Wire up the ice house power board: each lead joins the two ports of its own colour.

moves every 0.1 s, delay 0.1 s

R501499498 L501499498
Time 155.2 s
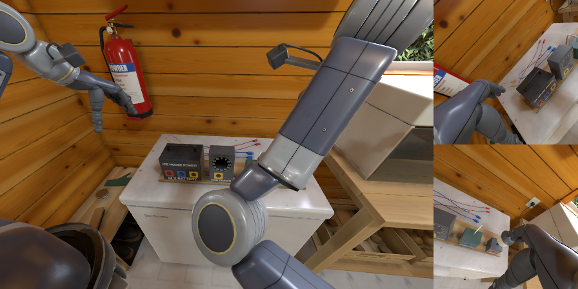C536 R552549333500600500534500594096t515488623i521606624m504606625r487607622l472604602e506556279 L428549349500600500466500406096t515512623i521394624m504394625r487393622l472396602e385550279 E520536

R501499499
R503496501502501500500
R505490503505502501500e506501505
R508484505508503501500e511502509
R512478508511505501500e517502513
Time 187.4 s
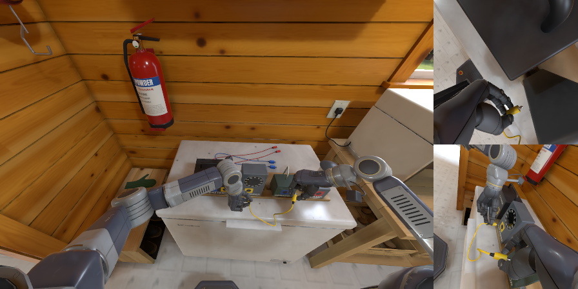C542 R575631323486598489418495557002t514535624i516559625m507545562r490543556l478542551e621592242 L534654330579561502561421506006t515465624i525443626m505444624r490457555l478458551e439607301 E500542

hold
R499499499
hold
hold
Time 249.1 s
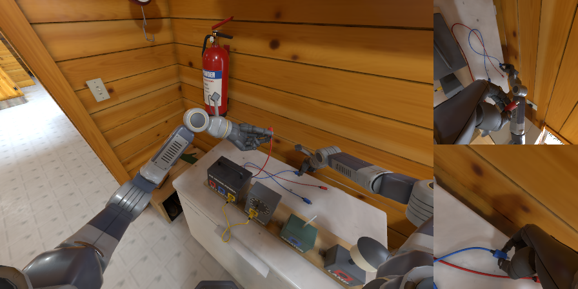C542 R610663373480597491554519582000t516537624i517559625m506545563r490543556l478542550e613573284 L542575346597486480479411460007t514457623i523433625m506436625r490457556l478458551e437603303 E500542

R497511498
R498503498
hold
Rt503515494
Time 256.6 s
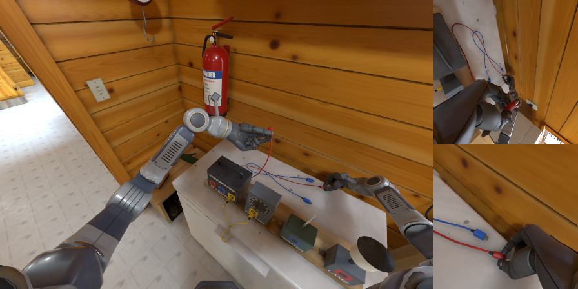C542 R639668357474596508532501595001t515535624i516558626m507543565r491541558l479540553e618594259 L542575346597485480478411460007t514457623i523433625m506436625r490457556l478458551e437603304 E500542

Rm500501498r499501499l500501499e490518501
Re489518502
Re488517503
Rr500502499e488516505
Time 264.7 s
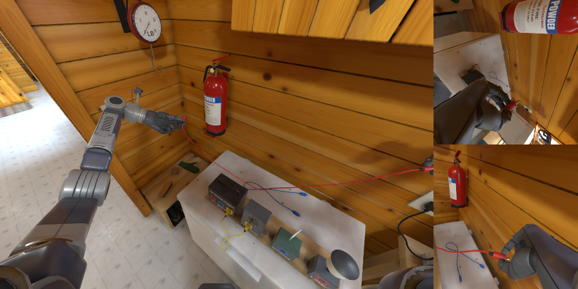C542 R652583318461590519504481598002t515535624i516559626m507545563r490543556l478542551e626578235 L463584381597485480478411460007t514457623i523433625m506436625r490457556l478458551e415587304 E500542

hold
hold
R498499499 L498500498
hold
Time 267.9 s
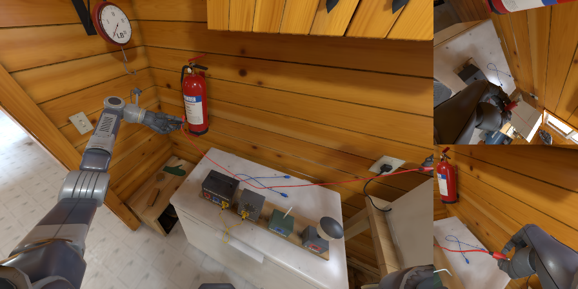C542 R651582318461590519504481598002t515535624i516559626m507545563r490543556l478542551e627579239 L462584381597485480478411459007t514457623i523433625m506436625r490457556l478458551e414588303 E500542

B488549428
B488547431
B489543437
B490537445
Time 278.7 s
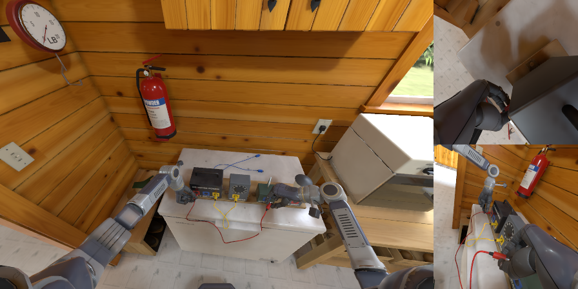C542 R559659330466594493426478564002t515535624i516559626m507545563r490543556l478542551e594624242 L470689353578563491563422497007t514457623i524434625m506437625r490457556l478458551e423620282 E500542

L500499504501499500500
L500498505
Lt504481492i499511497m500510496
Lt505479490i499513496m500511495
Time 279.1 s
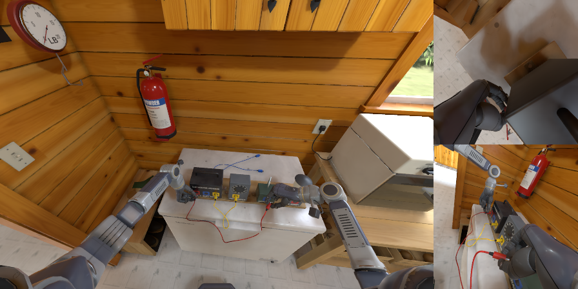C542 R559659330466594493426478564002t515535624i516559626m507545563r490543556l478542551e594625243 L471689355578563492563422498007t513457623i523434625m506436625r490457556l478458551e424619284 E500542

Lt505476489i498514496m500512495
hold
L500498504
L500498505t505476488
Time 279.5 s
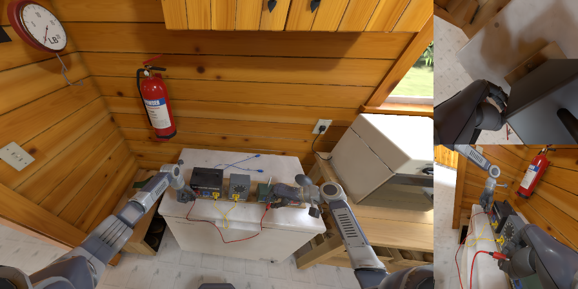C542 R559659330466594493426478564002t515535624i516559626m507545563r490543556l478542551e595624243 L471689355577563492563422498006t513456623i523434625m506436625r490457556l478458551e425619285 E500542

L500497507
L501496510502499499500
L501496512
L502496513
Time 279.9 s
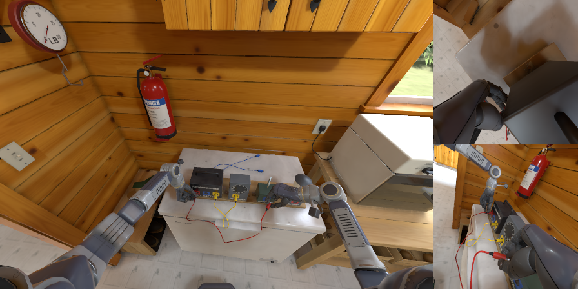C542 R559659330466594493426478564002t515535624i516559626m507545563r490543556l478542551e595624244 L471689356578562492563422499006t512456623i523434626m506436625r490457556l478458551e425618286 E500542

L502495514503499499500
hold
hold
L501496507503500500500
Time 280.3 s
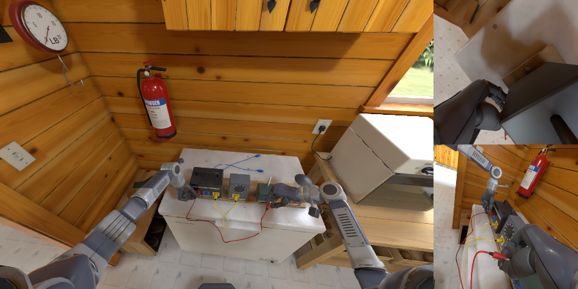C542 R559659330466594493426478564002t515535624i516559626m507545563r490543556l478542551e595624244 L471689358578562492562422499006t512456623i523434626m506436625r490457556l478458551e426617288 E500542

L501497504502501500500e496498500
L500498501
L500498498
L500498499
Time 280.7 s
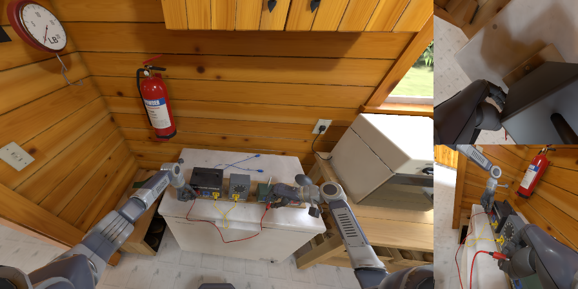C542 R559659330466594493426478564002t515535624i516559626m507545563r490543556l478542551e595624243 L471689356578562492563422498006t513456623i523434626m506436625r490457556l478458551e425617287 E500542

L500498501
L500498502
hold
hold
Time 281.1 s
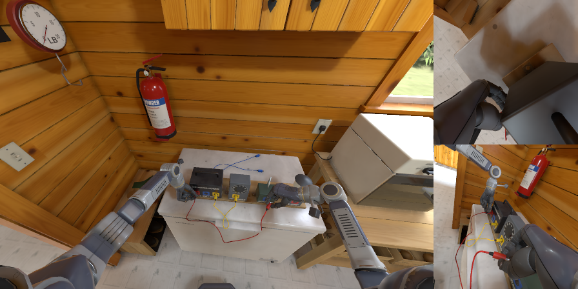C542 R559659330466594493426478564002t515535624i516559626m507545563r490543556l478542551e595624243 L471689356578562492562422498006t513456623i523434626m506436625r490457556l478458551e425618286 E500542

hold
Lt505480491i499513496m499512495r500501501
Lt503494497i499508498m500506498r500502503l501502502
Lt502511501i500501500m500499500r500501505l501503505
Lt502517501i500499500m500497500r500501506l501502507
Rt502509497 Lt502517501m500496500r500501504l500501506
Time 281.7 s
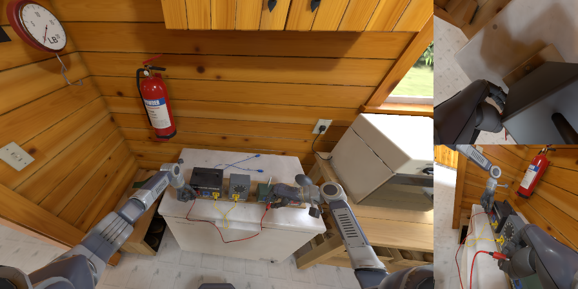C542 R559659330466594493426478564002t515535624i516559626m507545563r490543556l478542551e595624243 L471689356578562492562422498012t514462623i523434626m506436625r490458560l479461555e425618286 E500542

Lt500510501i500499499m501497500r500500502l500500503
Lr500500502l500500502
Lr500500502
R497499499 L498497499r500500502
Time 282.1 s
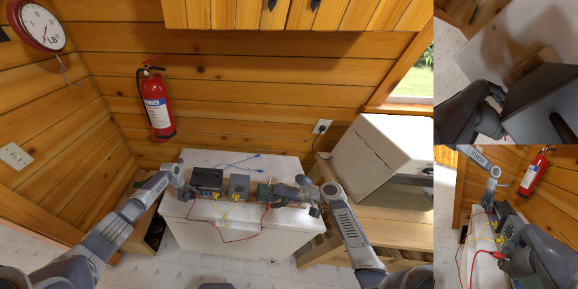C542 R559659330466594493426478564002t515536624i516559626m507545563r490543556l478542551e594624242 L471689357578562493562422497028t515475625i524432625m507431625r490459564l479461559e424618286 E500542

R494499499500499500500e503498503 L493493499t500499500m499501500
R490499499501497501500e503498504 L489491499r500501501
R488499499501497501500 L489491497r500501501
R485499499501496501500 L492489491500501499500
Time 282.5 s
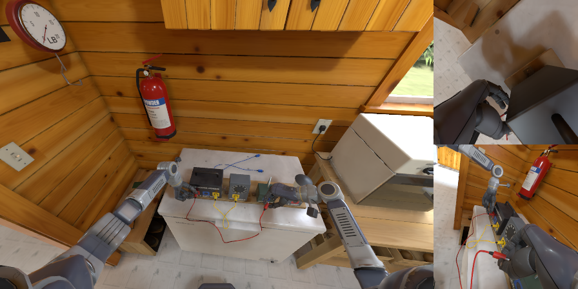C542 R556659330466594493425477561002t515536624i516559626m507545563r490543556l478542551e595624243 L468686357578562493562422497027t515474625i523432625m506432625r490460566l479461560e423617285 E500542

R480499500502494502500 L496487483501501498500
R471499500502492503500 L502482474502500497500
R460499500503489504500 L508476468503501495500
R452499501504486505500e496499523 L515472465503501494500e496515466
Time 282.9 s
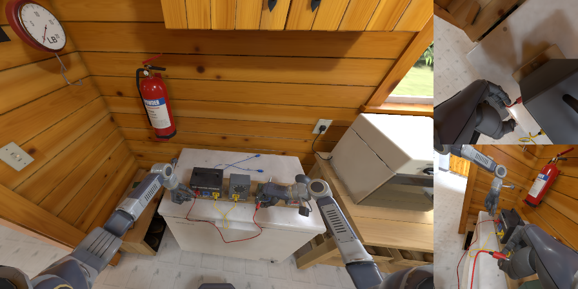C542 R545659330463593491419473553002t515536624i516559626m507545563r490543556l478542551e594625246 L467679348580560493560420495027t515474625i523432625m506432625r490460566l479461560e419621277 E500542

R449499501504485505500 L522471464504501492500e501515467
R452499501504486505500t501510497i501490497 L527473468504502492500
R459499501504488504500t501511496i502489496 L531476473504502492500
R469499501503491503500t501513496i502487496 L534479477504501492500
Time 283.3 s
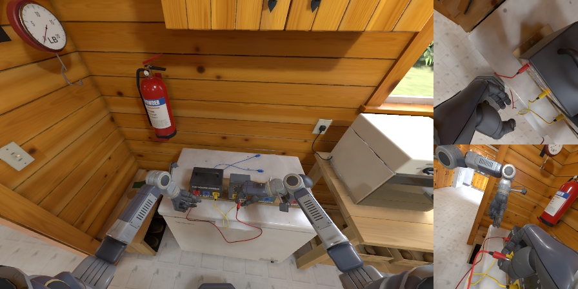C542 R524658331459590488412464532002t515536624i516559626m507545563r490543556l478542551e591625257 L478666335586551495550414489027t515474625i523432625m506432625r490460566l479461560e420628262 E500542

R478499500502494503500t502515495i503485495 L536482480504501493500
R487499499501497502500t502513496i502487496 L538485483504501494500
R495500499t501508497i501491497 L539489486503501494500e509503497
L535493490502501495500
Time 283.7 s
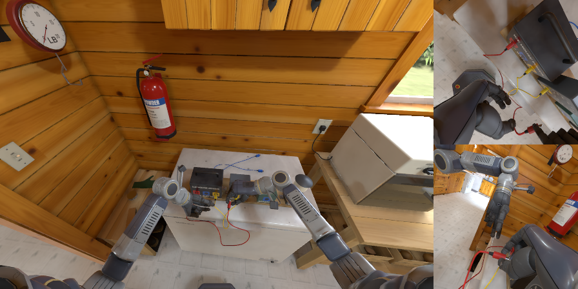C542 R515658331457589486411461524001t515536624i516559626m507545563r490543556l478542551e588625263 L494659327591542497541411483027t515474625i523432625m506432625r490460566l479461560e427633254 E500542

L528497494502501497500
R500499499i501492498 L518499497
hold
L500499499
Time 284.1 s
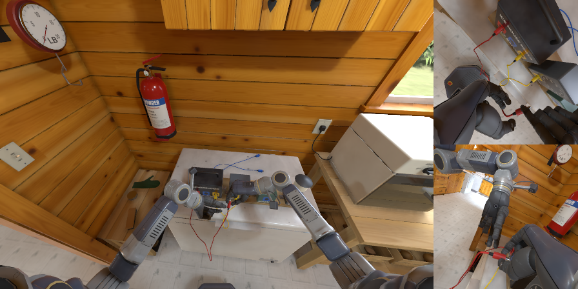C542 R515658331457589487411461524002t515536624i516559626m507545563r490543556l478542551e588625263 L505658325592539497538410481027t515474625i523432625m506432625r490460566l479461560e429633256 E500542

hold
hold
hold
hold
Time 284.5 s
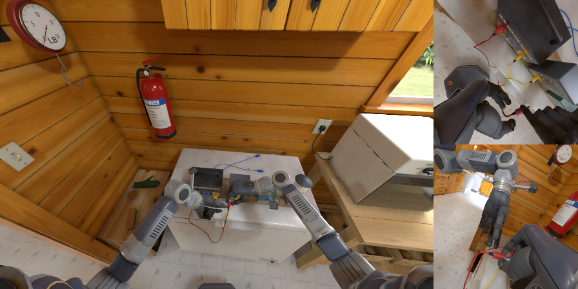C542 R515658331457589487411461524002t515536623i516559626m507545563r490543556l478542551e588625263 L505658325592539497538410481027t515474625i523432625m506432625r490460566l479461560e429633256 E500542

hold
hold
hold
hold
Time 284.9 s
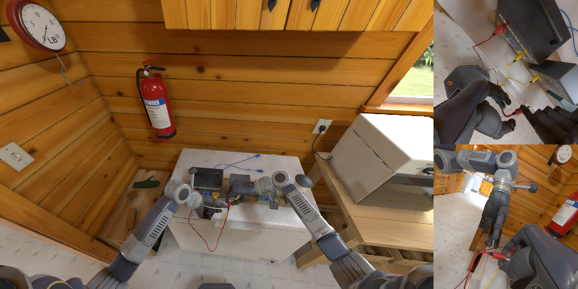C542 R515658331457589487411461524002t515536623i516559626m507545563r490543556l478542551e588625263 L505658325592539497538410481027t515474625i523432625m506432625r490460566l479461560e429633256 E500542

hold
hold
hold
hold
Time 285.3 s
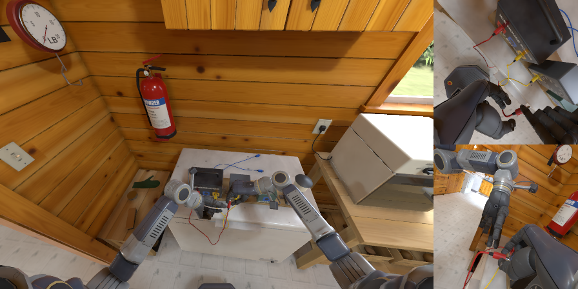C542 R515658331457589487411461524001t515536623i516559626m507545563r490543556l478542551e588625263 L505658325592539497538410481027t515474625i523432625m506432625r490460566l479461560e429633256 E500542

hold
hold
hold
Rt501508498i501490497
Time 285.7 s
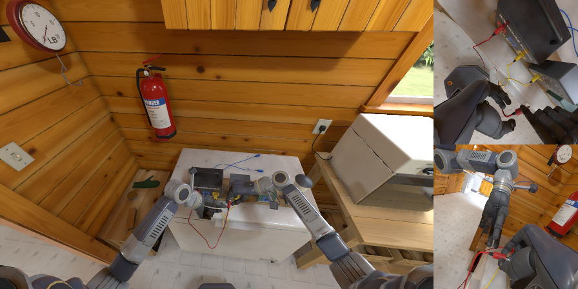C542 R515658331457589487411461524001t515536623i516559626m507545563r490543556l478542551e588625263 L505658325592539497538410481027t515474625i523432625m506432625r490460566l479461560e429633256 E500542

hold
hold
hold
hold
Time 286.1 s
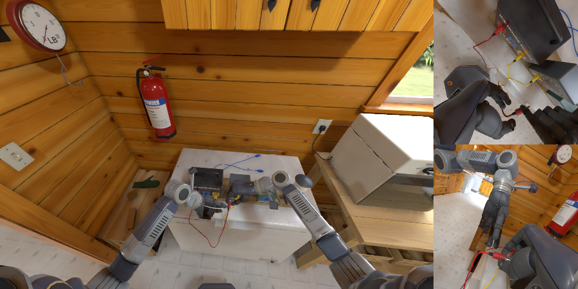C542 R515658331457589487411461524002t515536624i516559626m507545563r490543556l478542551e588625263 L505658325592539497538410481027t515474625i523432625m506432625r490460566l479461560e429633256 E500542

hold
hold
hold
hold
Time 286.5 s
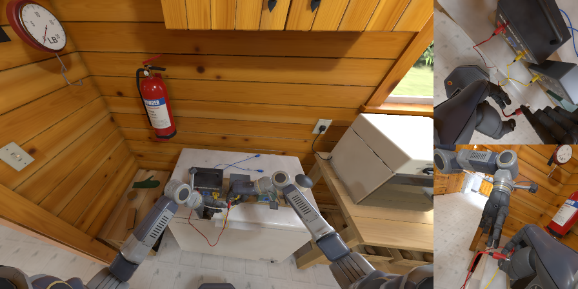C542 R515658331457589487411461524002t515536624i516559626m507545563r490543556l478542551e588625263 L505658325592539497538410481027t515474625i523432625m506432625r490460566l479461560e429633256 E500542

hold
hold
hold
B500499499
B503492489
